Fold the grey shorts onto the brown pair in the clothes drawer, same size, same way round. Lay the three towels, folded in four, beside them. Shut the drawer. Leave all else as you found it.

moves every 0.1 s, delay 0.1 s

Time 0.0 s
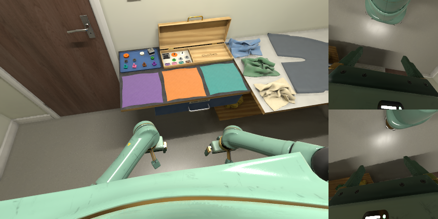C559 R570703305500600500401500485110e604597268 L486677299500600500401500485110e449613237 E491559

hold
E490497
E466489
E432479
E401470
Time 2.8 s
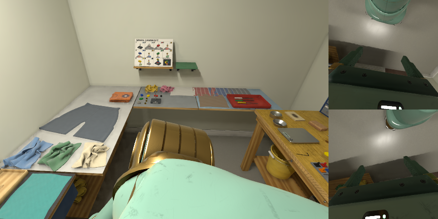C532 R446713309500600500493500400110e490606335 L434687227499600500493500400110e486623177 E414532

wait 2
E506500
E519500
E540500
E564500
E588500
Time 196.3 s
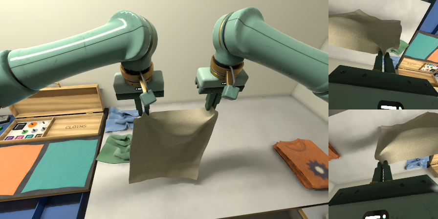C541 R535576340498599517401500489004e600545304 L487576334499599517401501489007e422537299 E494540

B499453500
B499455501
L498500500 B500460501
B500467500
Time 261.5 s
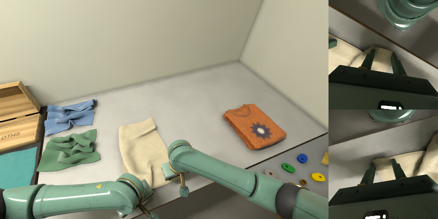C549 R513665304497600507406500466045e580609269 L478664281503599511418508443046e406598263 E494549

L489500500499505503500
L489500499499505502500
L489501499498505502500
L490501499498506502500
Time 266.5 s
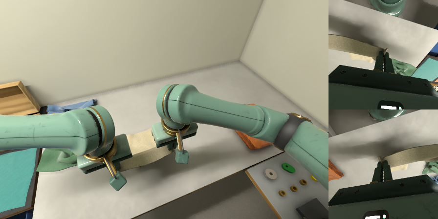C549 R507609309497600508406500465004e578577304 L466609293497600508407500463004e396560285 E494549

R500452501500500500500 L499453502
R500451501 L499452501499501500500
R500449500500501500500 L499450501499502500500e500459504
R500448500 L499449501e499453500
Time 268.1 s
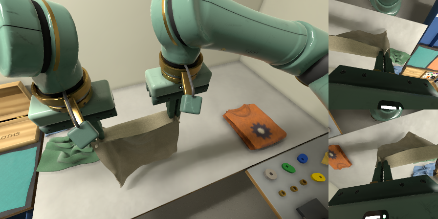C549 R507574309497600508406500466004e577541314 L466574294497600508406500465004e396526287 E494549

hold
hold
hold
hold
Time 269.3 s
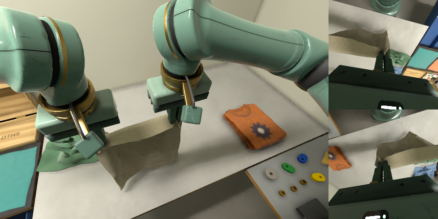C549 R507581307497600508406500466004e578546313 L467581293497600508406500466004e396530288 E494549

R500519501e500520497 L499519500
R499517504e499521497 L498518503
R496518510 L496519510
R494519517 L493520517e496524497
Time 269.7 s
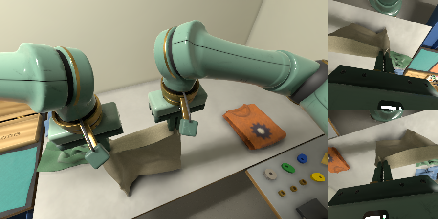C549 R507588309497600508406500466004e577554312 L466588295497600508406500466004e395537288 E494549

R493520521 L492521520
R493521521 L492522520
R493520520 L492522520
R493520520e490524493 L492522520
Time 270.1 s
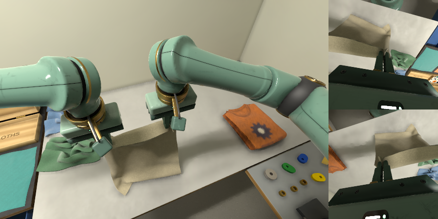C549 R504597318497600507406500466004e574563311 L463596303497600507406500466004e393547286 E494549

R493520520e489525492 L492521519
R493521521 L492521519
R493520521 L492522520
R493520521 L492522520
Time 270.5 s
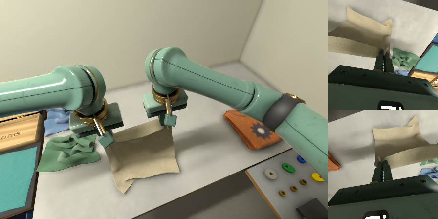C549 R500606327497600507406499466004e569573307 L459605312497600507406500466004e393554284 E494549

R493520520 L492521520
R493520520 L492521520
R493521520e483517491 L492521520e504519496
R493520521e483515491 L493522519
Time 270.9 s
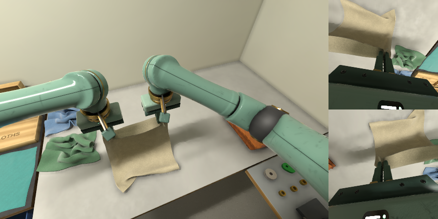C549 R497615335497600507406500466004e563580304 L456614321497600507406500466004e394561283 E494549

R493520520 L492522519
R493520520 L492521520
R493520520 L492521520
R493520521 L492522519
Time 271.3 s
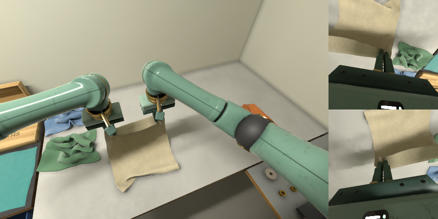C549 R493625345497600507406500466004e555583302 L453624331497600507406500466004e397567282 E494549

R493519521 L492522519
R494518519 L493520518
R496511512 L495513511
R499504505
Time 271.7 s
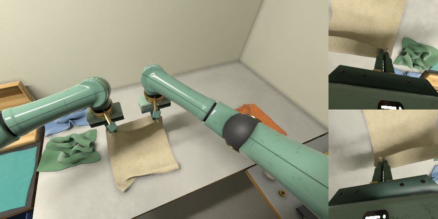C549 R491631351497600508406500466004e549581301 L450631337497600508406500466004e400571283 E494549

hold
hold
R500500501 L499501501
R498500508503500501500 L497502507503500501500
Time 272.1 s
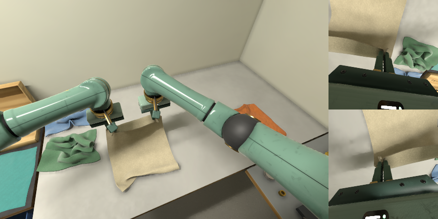C549 R491631352497600508406500466004e549581302 L450631337497600508406500466004e400571283 E494549

R495501515506500502500 L494502514505500502500
R494502518507500502500 L493503517506500503500
R494502519507500502500 L493503518507500503500
R494501519507500502500 L493503518508500503500
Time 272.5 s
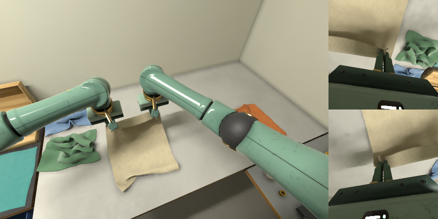C549 R489632359494598516406500466004e547580302 L448632344494598516406500466004e401572283 E494549

R493501518507500503500 L492502518507500503500
R494502519508500503500 L492502519507501503500
R494502519508500503500 L493502519507501502500
R494501519507500502500 L493502518507500503500
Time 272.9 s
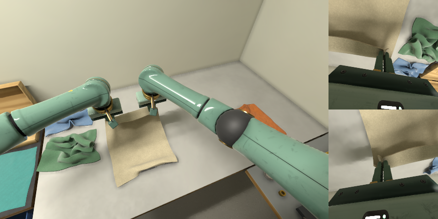C549 R486634367490596526406500466004e544578303 L445633352491596526406500466004e403573284 E494549

R494501518507500502500 L493502516507500503500
R496501511 L495502510
R499499504
hold
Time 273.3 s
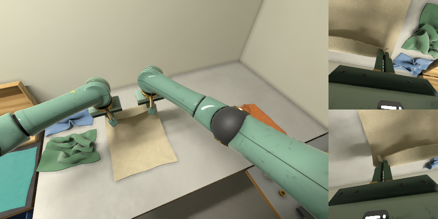C549 R484634371488594532406500466004e541576303 L443634357489594532406500466004e404574284 E494549

R501499500
hold
R501500499 L500499498
R505498488 L504498488499500500500
R510497476498500499500 L509497476498500500500
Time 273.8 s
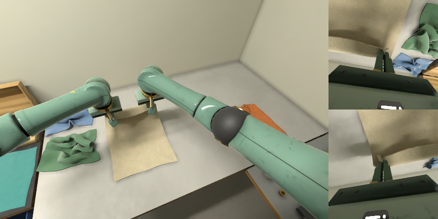C549 R485634369488594532406500466004e544578302 L444634355489594531406500466004e403574283 E494549

R512498471497500499500 L511497471497500499500
R512499471497500499500 L511498471497500499500
R511502472496500499500 L510501472497500499500
R511503473496500498500 L509502473496500499500
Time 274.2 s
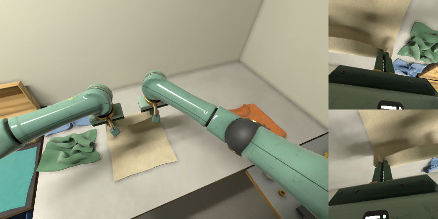C549 R490633356489596527406499465004e554586299 L449634341490596527406500466004e399575280 E494549

R511504474496500498500 L509503474496500499500
R510505474497500499500e515509494 L509505475497500499500
R510506476497500499500 L509506476497501499500
R510508477496500498500 L509507476496501499500
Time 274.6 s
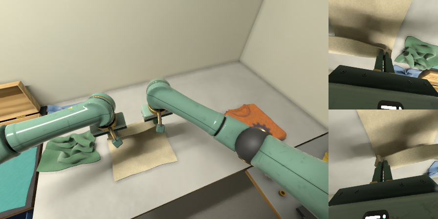C549 R493635347491597524406499465004e560590296 L453635332492597524406501466004e398576278 E494549

R509509478496500498500 L508509477496500500500
R508510479497500499500 L507510479497500500500
R508511480497500499500 L507510481497500499500
R508513481497500498500 L506512482497500499500
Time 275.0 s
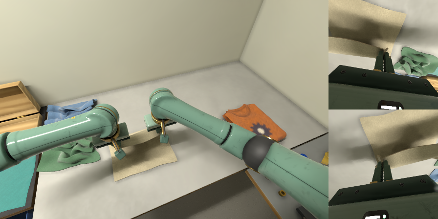C549 R497640337493598519406499465004e564594293 L456640322493598518406500466004e398579276 E494549

R507514483497500498500 L506513483497500499500
R506515484496500499500 L505514484497501499500
R506515486496500499500 L505516485497501499500
R506516487497500498500 L505516487497500499500
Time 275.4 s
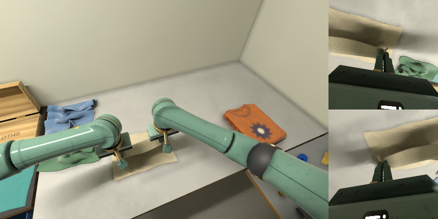C549 R500647330494599514406499465004e566597290 L459647315495599514406500466004e398582274 E494549

R505518488497500498500 L504517488496500499500
R504519490497500499500 L503518490497500499500
R504519491497500499500 L503519491497500499500
R504519493498500499500 L502519493497501499500
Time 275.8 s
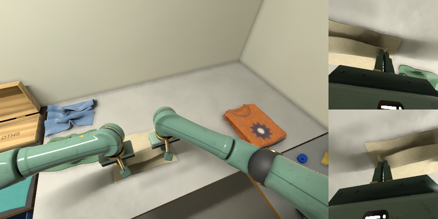C549 R501655326496600509406500465004e567600287 L460655311497600509406500466004e400586272 E494549

R502512496499500499500 L501513496
R501505498
hold
hold
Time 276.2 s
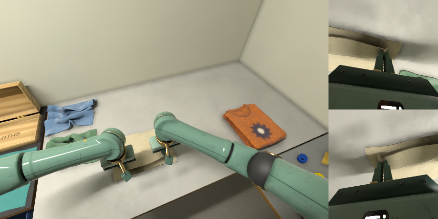C549 R501657326497600509406500465004e567600286 L461657311497600508406500466004e401587271 E494549

R501504500 L500503499
R501508499 L500507499
R501510499 L500509499
R501510499500500500500 L500509500
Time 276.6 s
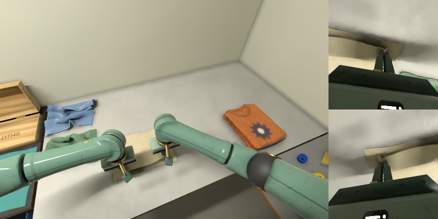C549 R501660325497600509406500465004e566601285 L461660310497600508406500466004e401588271 E494549

R501510499 L500509500
R501509499500500500515 L499508499500500501514
R503505500500500500507 L497505499500500500507
R504501500 L497501499
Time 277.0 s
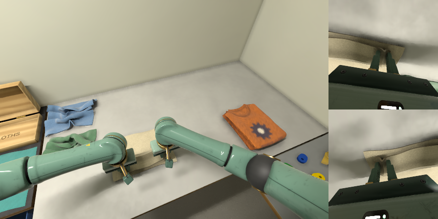C549 R502664325497600508406500465011e566602284 L460663310497600508406500466011e402589270 E494549

R504500501500500500507 L496500499500500500507
R504501501500500500513 L495501499500500501514
R505501502 L495501498
R505500501500500500507 L496500498500500500507
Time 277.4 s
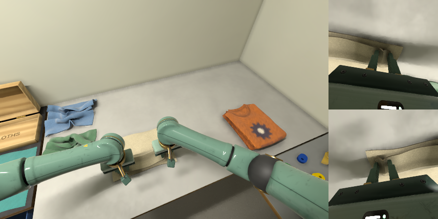C549 R504664326496600508406499466024e568601284 L459663309497600508406500466025e401589269 E494549

R505500501 L495500498
R504500501500500500507 L495500499500500500507
R504500502 L496500499
R504500502500500499507 L496500498500500500507
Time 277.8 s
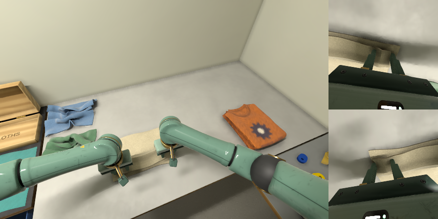C549 R506664327496600508406500465046e569601284 L457663309497600508406500466047e399589268 E494549

R505500502 L496500498
R504500501500500500500 L496500499500500500497
L497500499
hold
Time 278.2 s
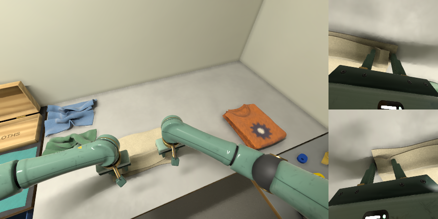C549 R507664327497600508406500466046e570601284 L455663308497600508406500466044e398588267 E494549

hold
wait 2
R501488498502500500500 L499488501500500501505
R501476497503500501500 L499476504
R502472494504500501500 L500472508500500500497
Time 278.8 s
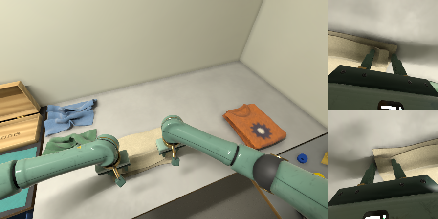C549 R507660326496599510406500465045e572601284 L455659309497600508406500466049e397586268 E494549

R503473491504500501500 L499474512
R503475487503500501500 L498476517
R502478487503500501500 L497479519
R502486491 L498487513
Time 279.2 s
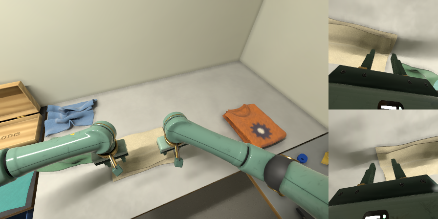C549 R508649322494599515406500466045e578601283 L454649315497600508406500466046e396581272 E494549

hold
L501499500
hold
R499500499 L500500502
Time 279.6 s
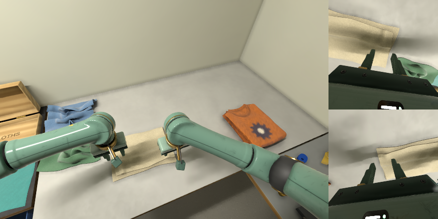C549 R509647321494598516406500466045e578600283 L454646317497600508406500466046e396581273 E494549

R497501496502500501500 L499500516
R495502493505500502504 L499500531501500500500
R491504491506500502500 L503501536
R487504491506500502500 L507502534502500501500
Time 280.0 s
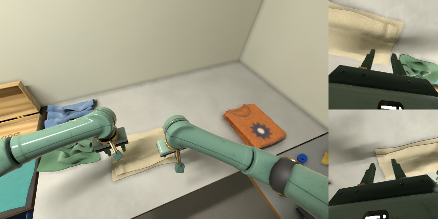C549 R506648318492597522406500466049e578602281 L454647328497600508406500466046e401580277 E494549

R482504491506500502500 L511503529
R479505491506500502500 L514503526
R478506492505500502500 L516504523
R477507492505500502500 L517505520502500500500
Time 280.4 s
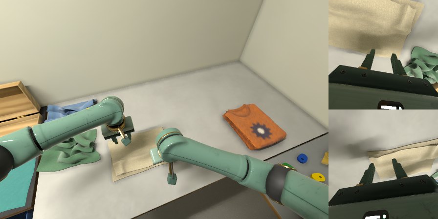C549 R499650315490595529406500466049e573605278 L459648338496599509406500466046e412581284 E494549

R477508493506500503500 L517507516
R477509494506500503500 L517508513502500501500
R479510496506500502500e487502499 L516509510502500501500
R481510498506500502500 L513509508
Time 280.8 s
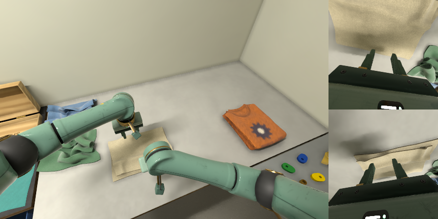C549 R489654312486592537406500466049e566607276 L466652345495599511406499466046e422582287 E494549

R484511500506499502500 L509511505
R487511501505499502500 L506511503502500500500
R493507501503500502500 L504507501
R498502500
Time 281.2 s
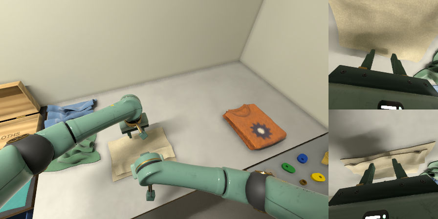C549 R482658313484588544406500465049e563607276 L470656347495599513406500466046e427584287 E494549

L500500499
hold
R500500500
R500503500 L500504500
